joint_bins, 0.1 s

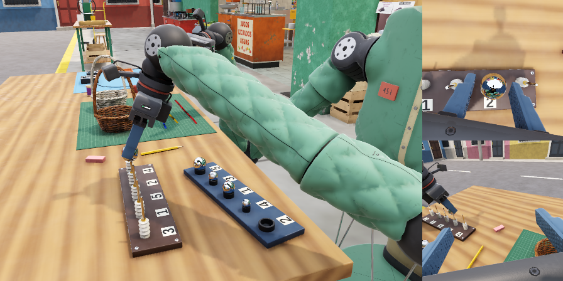R joints 29 29 14 137 -126 80 -5, 674 -342 229, 89 43 -15, 45 -88 16, 110. L joints 79 21 -64 94 -118 95 43, 877 -44 99, 39 -15 -91, -35 -94 0, 46. Torso joints 443. Camera 1005 622 373, -39 -84 -37, -91 42 -1

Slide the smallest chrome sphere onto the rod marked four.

128 128 128 128 128 128 128 255 130 132 131 133 132 134 133 107 128
